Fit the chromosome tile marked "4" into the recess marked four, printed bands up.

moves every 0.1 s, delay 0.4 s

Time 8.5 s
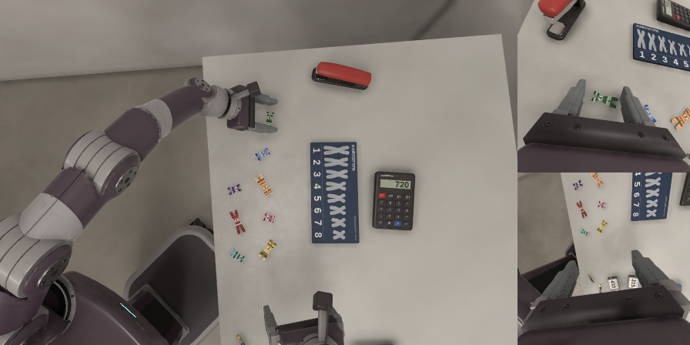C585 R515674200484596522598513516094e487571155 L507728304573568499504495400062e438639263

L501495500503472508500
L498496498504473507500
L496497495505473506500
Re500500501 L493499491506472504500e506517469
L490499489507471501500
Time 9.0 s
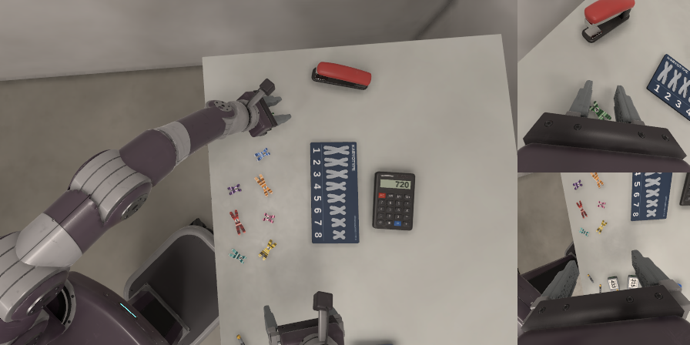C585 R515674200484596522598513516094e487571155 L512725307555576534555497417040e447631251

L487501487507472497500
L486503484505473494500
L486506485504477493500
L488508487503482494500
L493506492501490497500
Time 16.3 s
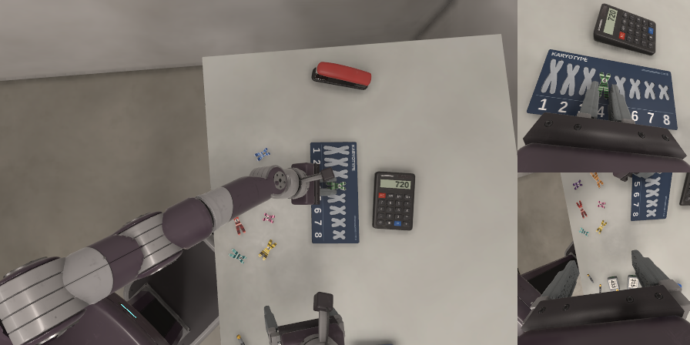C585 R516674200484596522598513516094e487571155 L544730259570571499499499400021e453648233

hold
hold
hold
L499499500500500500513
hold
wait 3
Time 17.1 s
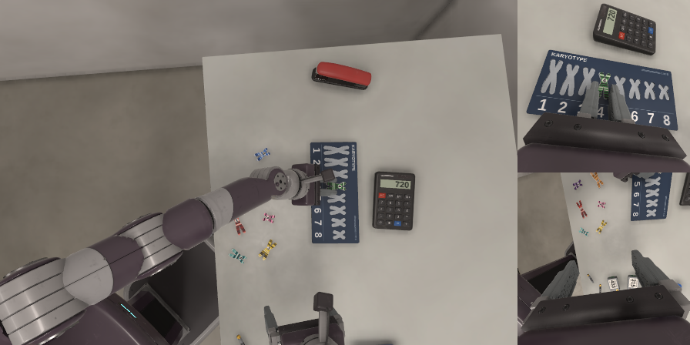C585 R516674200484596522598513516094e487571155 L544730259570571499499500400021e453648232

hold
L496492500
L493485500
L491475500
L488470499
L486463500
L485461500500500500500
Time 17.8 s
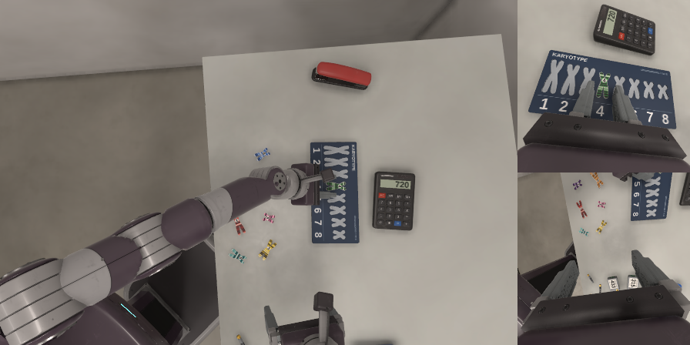C585 R516674200484596522598513516094e487571155 L543728259570571499499500400034e453647232

L487465500
L489472500
L494484500
hold
L499499499
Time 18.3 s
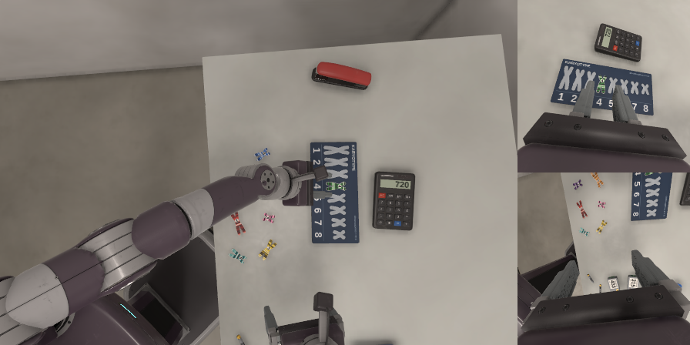C585 R515674200483596522598513516094e487571155 L536710259571571500500500400034e446630230

hold
hold
hold
hold
hold
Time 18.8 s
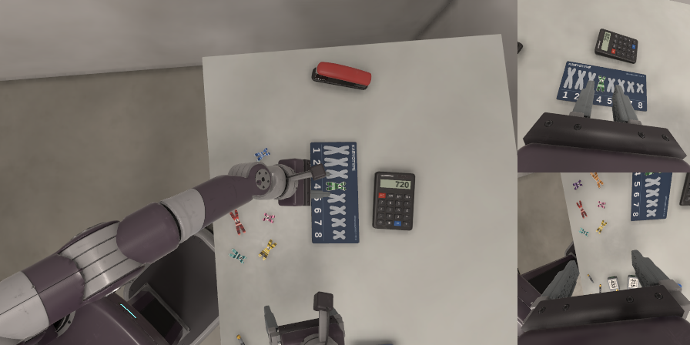C585 R516674200484596522598513516094e487571155 L535706259570571500500500400034e445626230

hold
hold
hold
hold
hold
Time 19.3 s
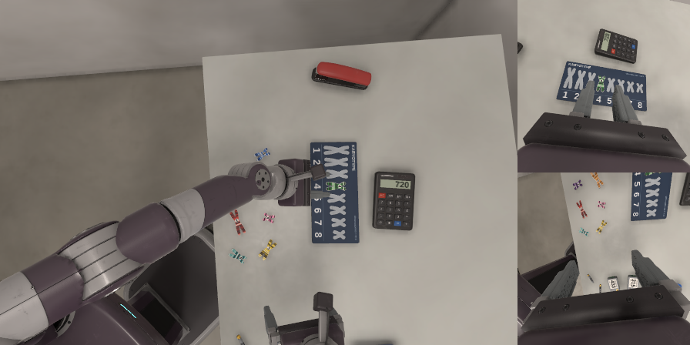C585 R516674200484596522598513516094e487571155 L535706259570571500500500400034e445626230

hold
hold
hold
hold
hold
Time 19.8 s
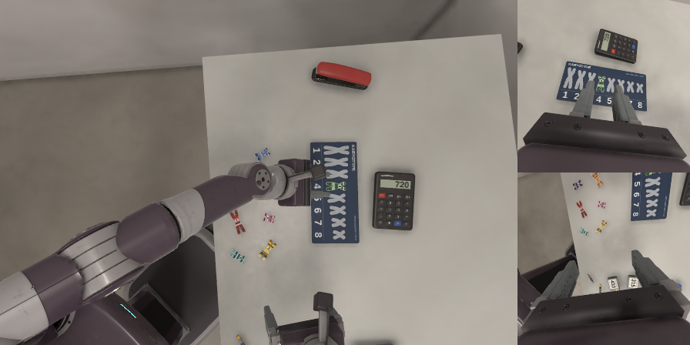C585 R515674200484596522598513516094e487571155 L535706259570571500500500400034e445626230

done
